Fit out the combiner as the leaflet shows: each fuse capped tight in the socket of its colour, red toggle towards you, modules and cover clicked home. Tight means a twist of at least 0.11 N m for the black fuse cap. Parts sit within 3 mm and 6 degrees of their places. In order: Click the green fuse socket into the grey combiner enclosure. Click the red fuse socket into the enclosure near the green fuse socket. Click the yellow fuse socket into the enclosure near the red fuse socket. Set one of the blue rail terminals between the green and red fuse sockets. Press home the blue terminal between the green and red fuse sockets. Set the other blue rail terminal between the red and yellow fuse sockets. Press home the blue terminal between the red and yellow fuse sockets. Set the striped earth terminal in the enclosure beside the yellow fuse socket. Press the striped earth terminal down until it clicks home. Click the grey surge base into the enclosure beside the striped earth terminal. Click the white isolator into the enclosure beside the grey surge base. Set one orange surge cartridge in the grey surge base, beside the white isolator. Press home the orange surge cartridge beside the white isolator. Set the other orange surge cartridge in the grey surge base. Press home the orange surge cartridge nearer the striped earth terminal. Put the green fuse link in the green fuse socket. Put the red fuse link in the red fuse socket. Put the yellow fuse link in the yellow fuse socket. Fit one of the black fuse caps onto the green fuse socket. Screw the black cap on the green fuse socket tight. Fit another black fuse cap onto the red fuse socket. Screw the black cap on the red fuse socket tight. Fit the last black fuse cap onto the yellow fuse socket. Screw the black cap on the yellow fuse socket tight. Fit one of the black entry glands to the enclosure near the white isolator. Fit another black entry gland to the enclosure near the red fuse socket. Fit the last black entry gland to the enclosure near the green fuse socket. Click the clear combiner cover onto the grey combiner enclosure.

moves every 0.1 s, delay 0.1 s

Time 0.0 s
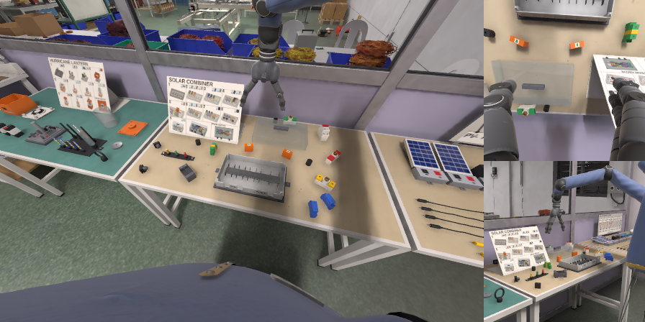C550 R523600412500600500403500524152t500408677i515590678m485590678e597484334

R499499499
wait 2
Re499501503
hold
Re499500504
R499500499e500499505
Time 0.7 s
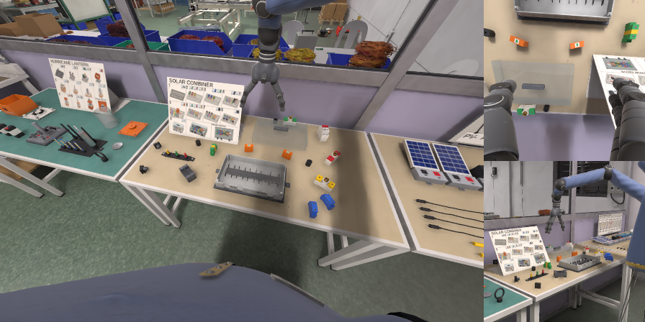C550 R523601412500600500403500523152t500408677i515590678m485590678e597485334

Re500497506
Re500498506
Re500498505
R499500499e500497506
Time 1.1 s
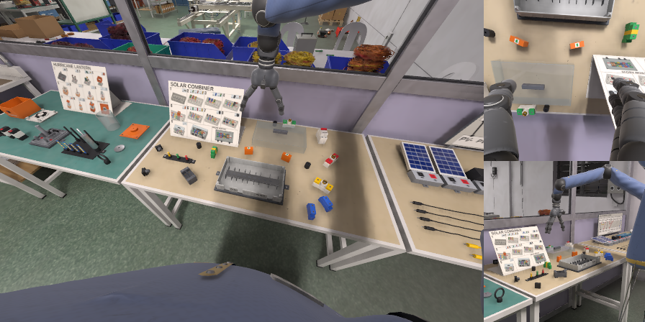C550 R523607412500600500403500523152t500408677i515590678m485590678e597488336

Re500496506
Re500496507
Re500496507
Re500494507
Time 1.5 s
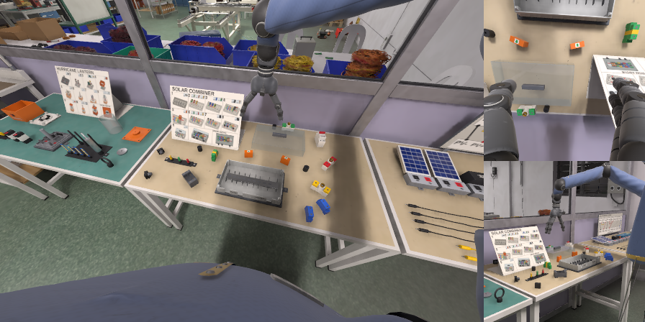C550 R523614412500600500403500524152t500408677i515590678m485590678e597493338

Re500495507
Re500495507
Re500495507
Re500495507
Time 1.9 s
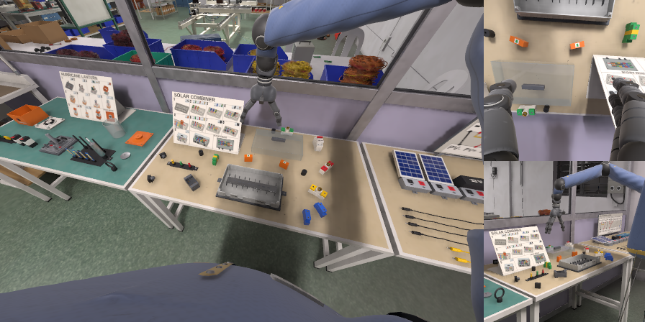C550 R523623412500600500403500523152t500408677i515590678m485590678e598498340

Re499495507
Re499495506
Re499496506
Re499496506
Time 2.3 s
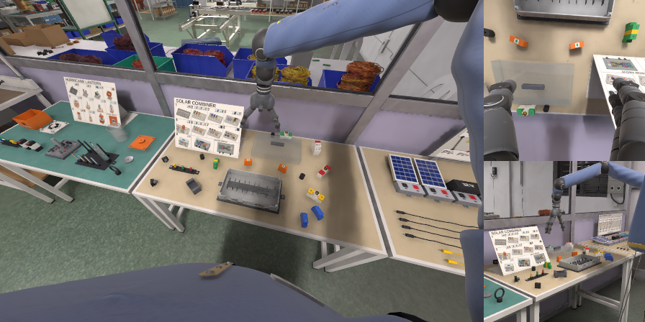C550 R523632412500600500403500523152t500408677i515590678m485590678e598503342

Re499495506
Re499496506
Re499496506
Re498496506
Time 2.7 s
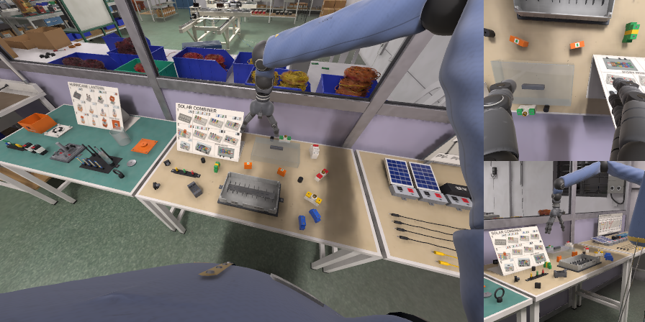C550 R523640412500600500403500523152t500408677i515590678m485590678e597508344

Re498495506
Re498496506
Re498496506
Re498496505
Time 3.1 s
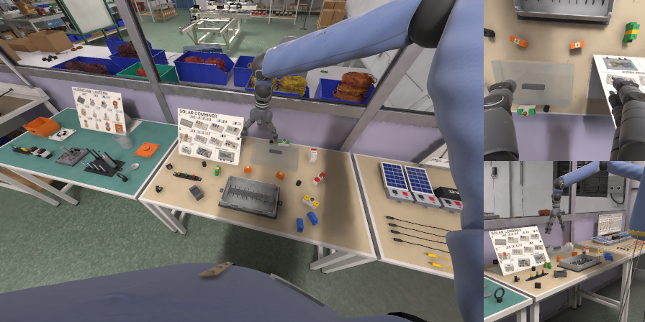C550 R523649412500600500403500523152t500408677i515590678m485590678e597514346

Re498496505
Re497496505
Re497496505
Re497496505
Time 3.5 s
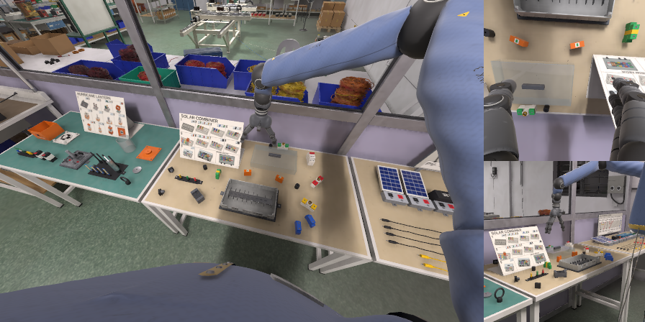C550 R523658412500600500403500523152t500408677i515590678m485590678e596519348

Re497496505
R499498500e497497504
Re498499503
Re498500502
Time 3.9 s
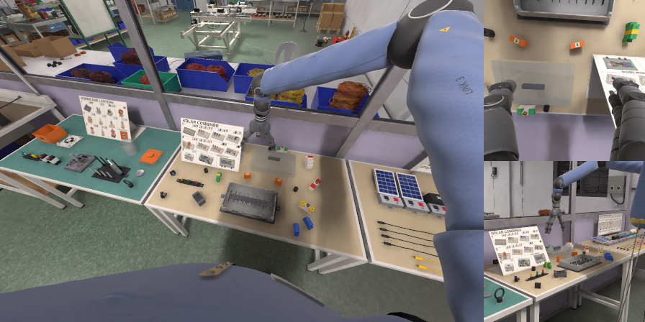C550 R523665412500600500403500523152t500408677i515590678m485590678e595524349

R499497499e498500502
Re498500502
Re498500502
hold
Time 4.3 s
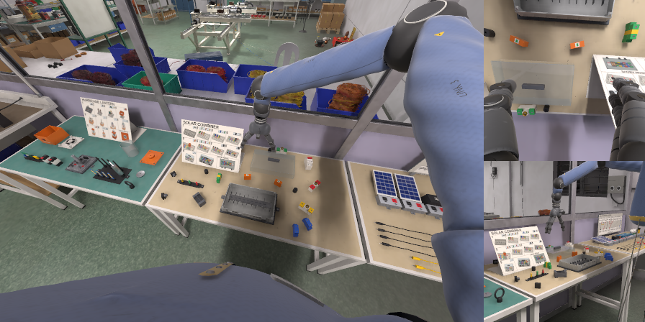C550 R523668412500600500403500523152t500408677i515590678m485590678e595526350

hold
hold
hold
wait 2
R500498498 B500501500
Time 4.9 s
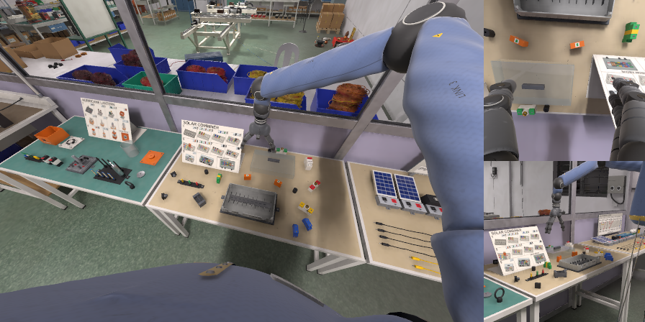C550 R523668412500600500403500523152t500408677i515590678m485590678e595526350

R501498498 B500502500
R501499498 B501503500
R501499498 B501503500
R502499498 B501504500
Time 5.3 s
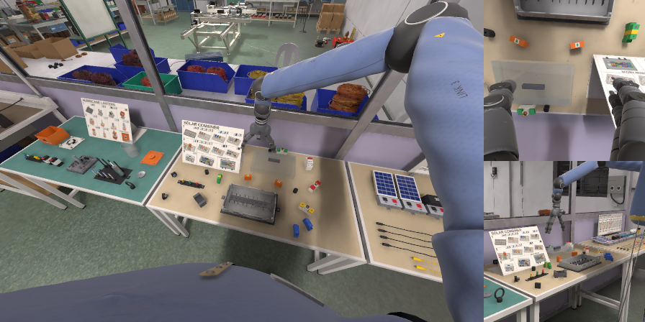C550 R524668411500600500403500523152t500408677i515590678m485590678e596526350

R504498497 B501505500
R504498496 B501505500
R504498496 B501506500
R505499496 B502507500
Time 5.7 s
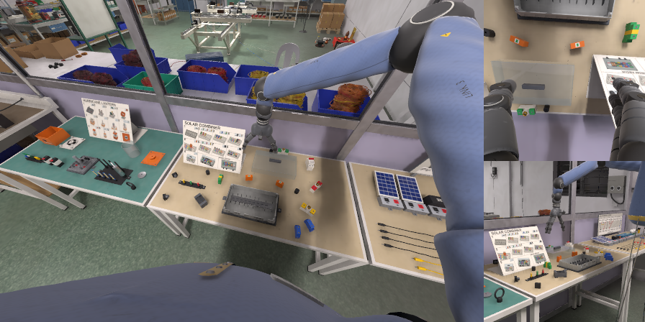C550 R526668410500600500403500523152t500408677i515590678m485590678e598526349

R505499496 B502507500
R506499496 B502508500
R507498495 B502508500
R507498495 B502509500
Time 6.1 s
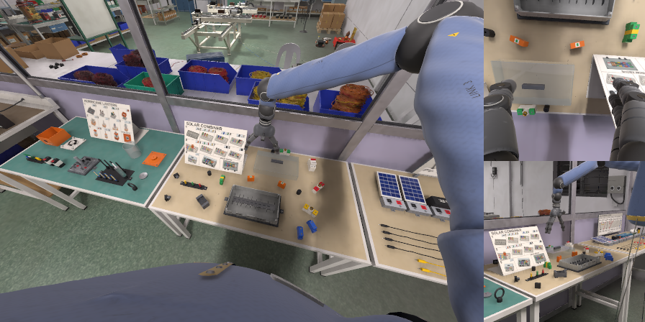C550 R529668409500600500403500523152t500408677i515590678m485590678e602525348

R508499495 B502510501
R508499495 B502510500
R508499494 B502511500
R509498493e506498498 B502511500
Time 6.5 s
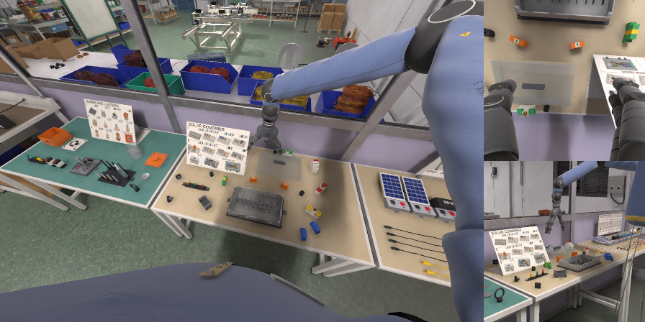C550 R533668407500600500403500523152t500408677i515590678m485590678e606525346

R509498494 B503512500
R510498494 B503512500
R511500493 B503513500
R511499493 B503513500
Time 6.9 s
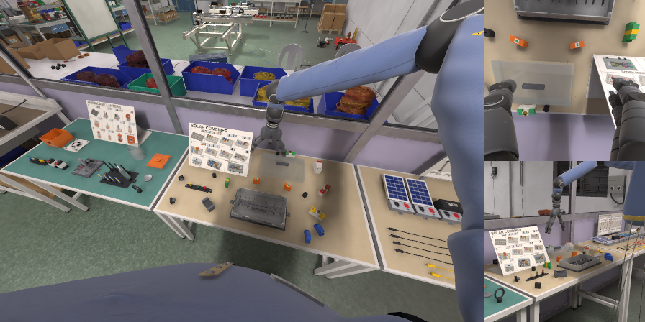C550 R538669404500600500403500523152t500408677i515590678m485590678e610524344

R511498493 B503514500
R512498492 B503514501
R511499492 B503514500
R512499493e508499496 B503515500
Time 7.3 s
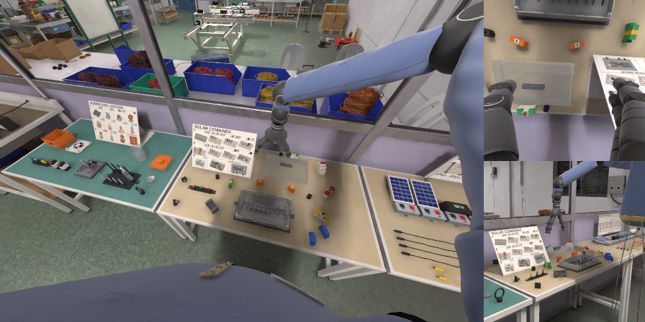C550 R544669401500600500403500523152t500408677i515590678m485590678e615524342

R513499493 B503515500
R512499492 B504515500
R513499492 B504516500
R514499492 B503516500
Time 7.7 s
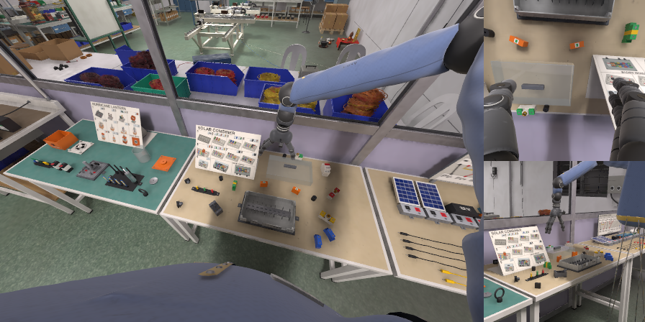C550 R550669399500600500403500523152t500408677i515590678m485590678e620523339

R513498491 B503516500
R513498491 B504516501
R514498492e510498494 B504517501
R514499492 B504517500
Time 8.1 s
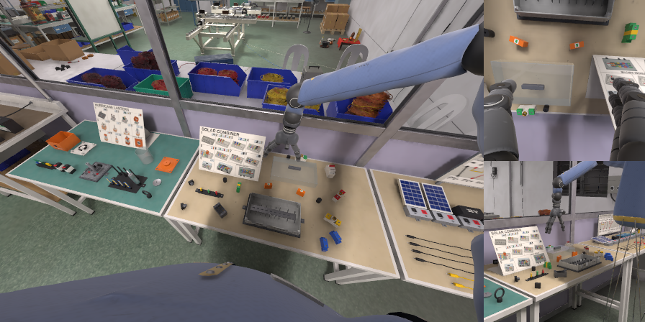C550 R557669395500600500403500523152t500408677i515590678m485590678e626522336

R514498492 B504517500
R514499492 B504517500
R514499491 B503517500
R514499491 B503516500
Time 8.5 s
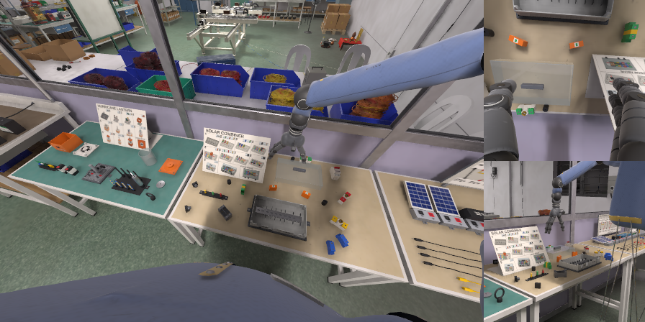C550 R563669392500600500403500523152t500408677i515590678m485590678e632521332

R514499491 B504516500
R514499492e510499493 B504517500
R514499492 B504517500
R513498492 B504517500
